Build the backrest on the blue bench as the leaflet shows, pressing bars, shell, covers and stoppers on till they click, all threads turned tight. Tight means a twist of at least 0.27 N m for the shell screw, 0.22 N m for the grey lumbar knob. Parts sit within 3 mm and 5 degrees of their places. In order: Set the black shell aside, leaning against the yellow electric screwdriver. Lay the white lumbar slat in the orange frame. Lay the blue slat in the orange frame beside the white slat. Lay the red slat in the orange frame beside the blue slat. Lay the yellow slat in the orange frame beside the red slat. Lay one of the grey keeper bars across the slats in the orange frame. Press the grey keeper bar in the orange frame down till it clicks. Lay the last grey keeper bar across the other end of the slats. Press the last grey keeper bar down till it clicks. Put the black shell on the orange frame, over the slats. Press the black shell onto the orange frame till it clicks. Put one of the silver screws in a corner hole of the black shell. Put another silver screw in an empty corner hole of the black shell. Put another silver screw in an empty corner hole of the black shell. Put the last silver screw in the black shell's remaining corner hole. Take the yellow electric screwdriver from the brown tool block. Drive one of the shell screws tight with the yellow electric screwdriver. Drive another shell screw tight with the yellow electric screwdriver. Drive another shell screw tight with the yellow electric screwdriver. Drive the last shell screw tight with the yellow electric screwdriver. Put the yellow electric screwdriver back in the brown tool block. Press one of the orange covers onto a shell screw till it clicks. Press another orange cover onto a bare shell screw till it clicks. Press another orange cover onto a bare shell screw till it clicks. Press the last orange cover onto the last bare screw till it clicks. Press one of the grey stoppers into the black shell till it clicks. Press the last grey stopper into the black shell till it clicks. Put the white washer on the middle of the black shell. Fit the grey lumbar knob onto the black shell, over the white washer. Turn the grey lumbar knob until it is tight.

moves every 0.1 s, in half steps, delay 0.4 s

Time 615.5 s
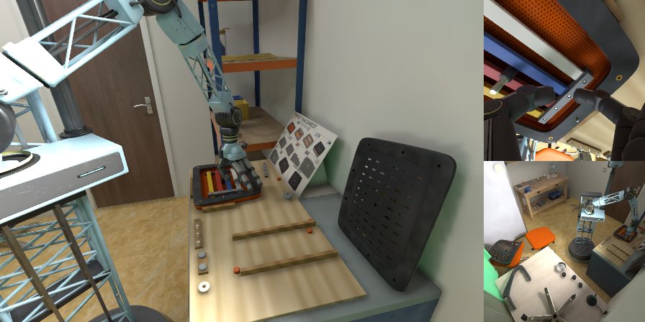C525 R483629477499599489573493432024t500475658i530625657m500523660r470625657e442461441

R524500525506418510500
R525498527507418512500
R526500524509418511500
R526500524509418511500
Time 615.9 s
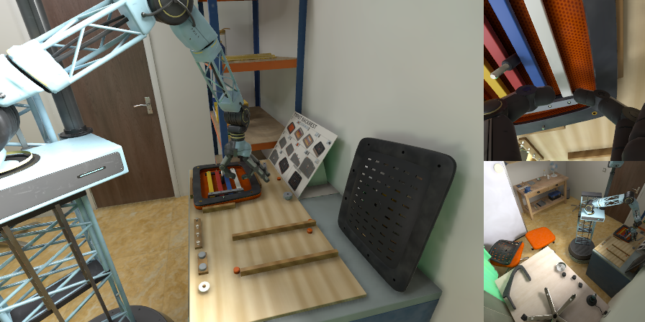C525 R490629484496600491600503491024t500475658i530625657m500523660r470625657e452467432

R524500525510418508500
R523502526510418508500
R524500525510418508500
R525500522510418508500
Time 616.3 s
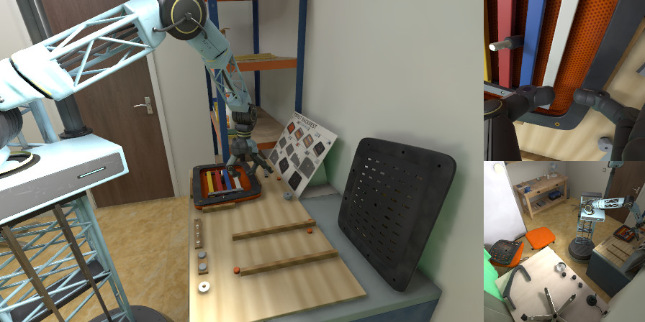C525 R495629489493600493587510548025t500475658i530625657m500523660r470625657e461475425

R524500525511418507500e531554477
R524500525511420507500
R525500527512420509500
R525500527514418508500
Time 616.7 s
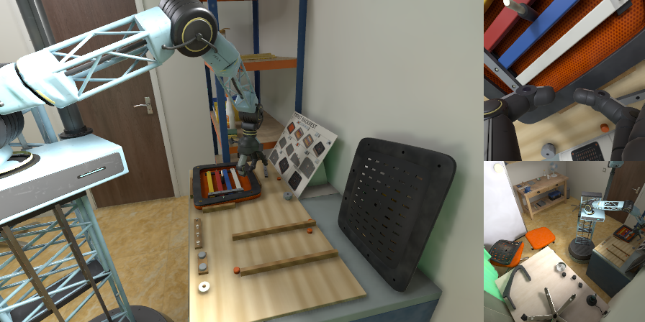C525 R500629494491599495551510585025t500475658i530625657m500523660r470625657e467484419

R525502527513418506500
R527500526515420505500
R526500529515422505500
R528500528515422505500
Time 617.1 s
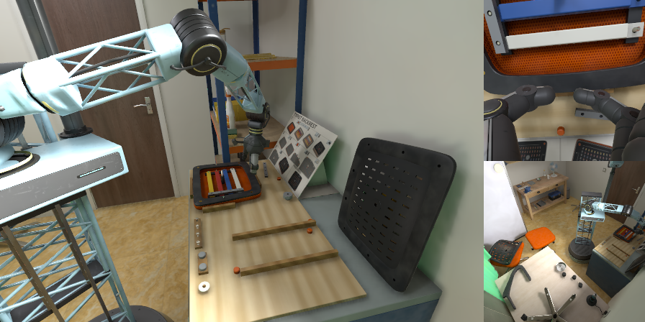C525 R505629499487599496496503600025t500475658i530625657m500523660r470625657e473495415

R526500529514424503500e505558504
R526500529515426502500e507564508
R529502529515428502500
R530504531515430502500
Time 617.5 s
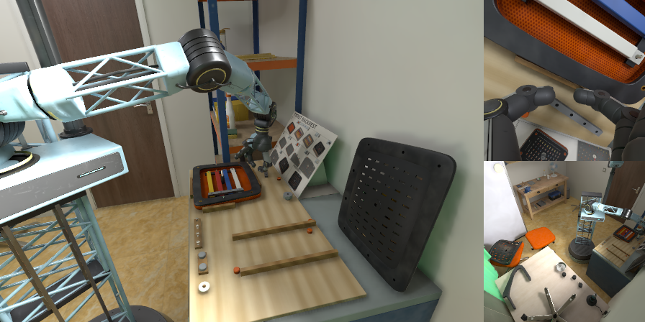C525 R510629505485599498442492581025t500475658i530625657m500523660r470625657e475505415

R528514532514438503500
R524526528511450503500
R516524516507470500500
R506510506503488498500
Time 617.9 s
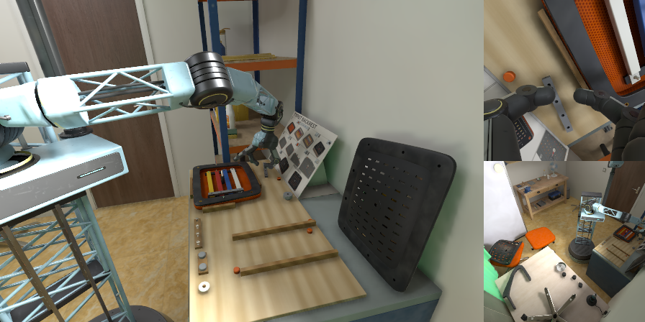C525 R516629510482598500409484539025t500475658i530625657m500523660r470625657e476518417

hold
hold
hold
hold
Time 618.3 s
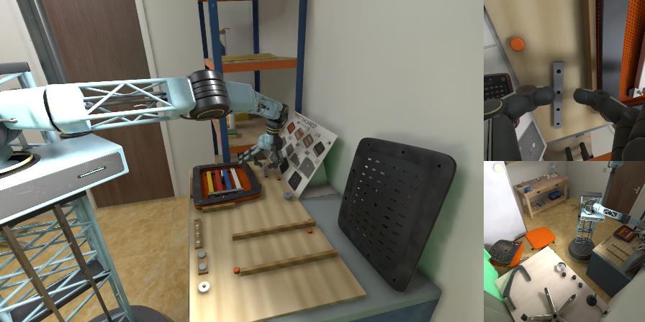C525 R522633516480598501402480502025t500475658i530625657m500523660r470625657e473528425

R498498501e496486509
Re491476520
hold
Re488472523
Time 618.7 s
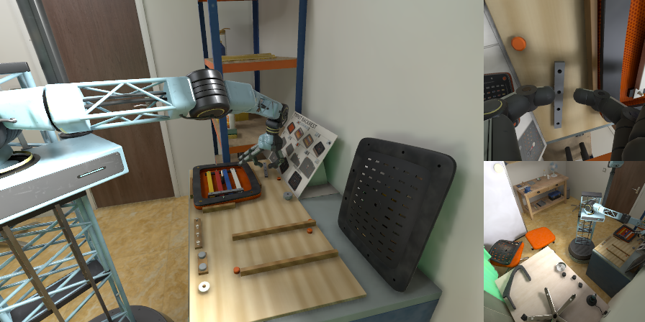C525 R522633516481598501402481503025t500475658i530625657m500523660r470625657e473528425

Re485462525
R501494502e483464531
Re487478522
Re486478523
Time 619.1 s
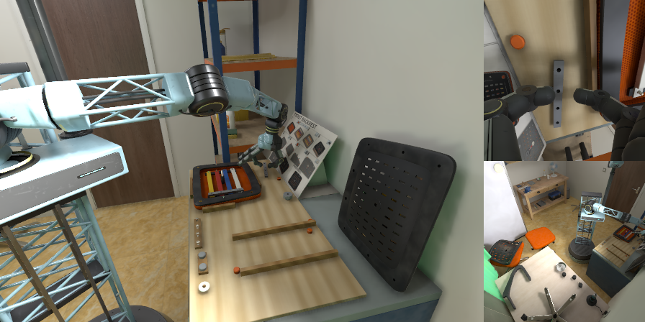C525 R521633516481598501402481503025t500475658i530625657m500523660r470625657e472525427

Re486480523
R498498501e484480524
Re484482524
Re484484524
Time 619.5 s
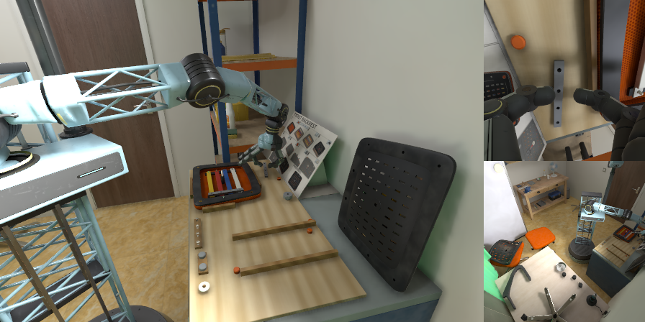C525 R521633516481598501402481503025t500475658i530625657m500523660r470625657e469519432

Re480484526
Re480486526
Re480488526
R500498500
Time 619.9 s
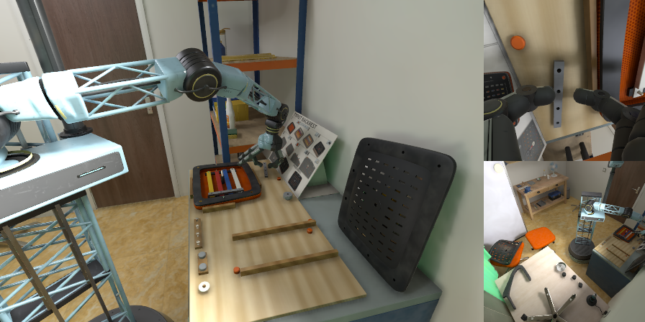C525 R521633516481598501402481503025t500475658i530625657m500523660r470625657e466515437

hold
hold
hold
hold
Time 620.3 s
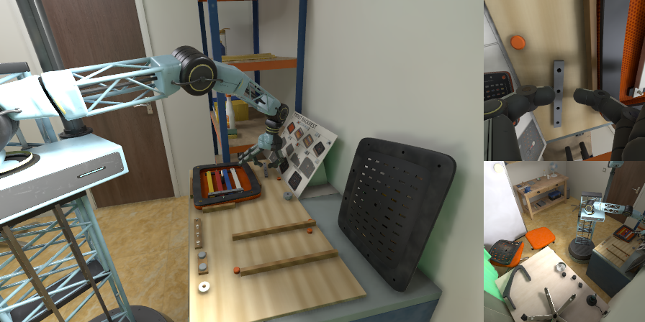C525 R521633516481598501402481503025t500475658i530625657m500523660r470625657e462512442

R499516498
R500532496
R500538496
R501526497
R499518498
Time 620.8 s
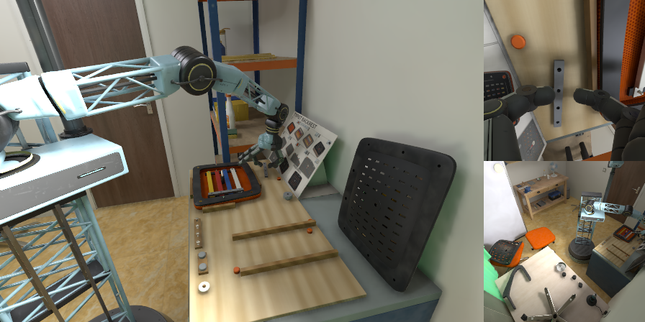C525 R522633516481598501402481503025t500475658i530625657m500523660r470625657e462512442

R500514500
hold
hold
hold
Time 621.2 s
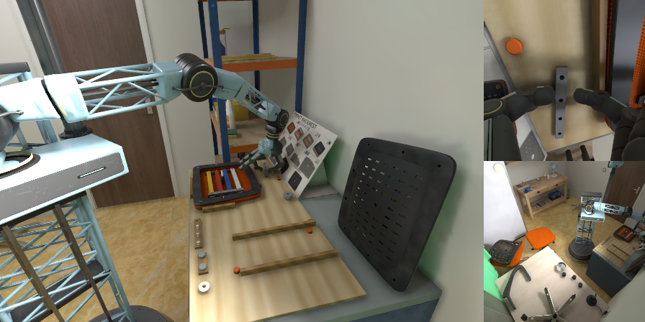C525 R522639515481598501402481503025t500475658i530625657m500523660r470625657e462517443

R497500499t500503500m500498500
Rt500506500m500495500
Rm500495500
Rm500495500
Rt500503500m500495500
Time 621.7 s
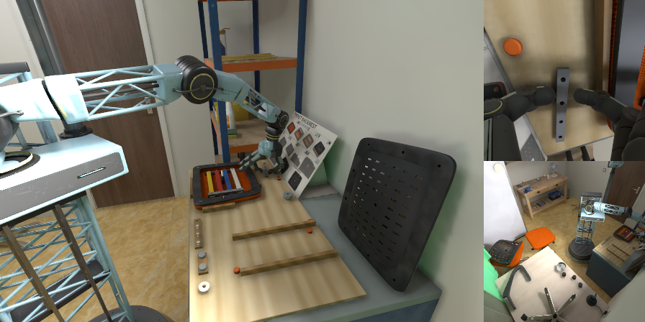C525 R522641515481598501402481503024t500475658i530625657m500523660r470625657e462519443

Rm500495500
Rt500503500m500495500
Rt500504500m500498500
Rt500500499i500499501m500498499r500499501
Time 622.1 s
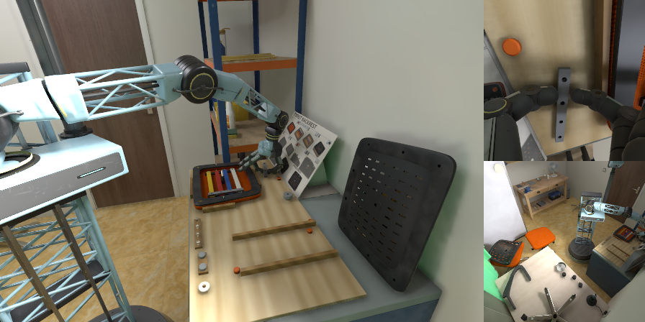C525 R521641515481598501402481503016t500480658i530625657m500519660r470625657e462518443

Rt500501498i500496503m500495497r500495505
Rt500501498i500493506r500493506
Rt500503498i500493506m500494497r500493506
Rt500503499i500492506m500495498r500492506
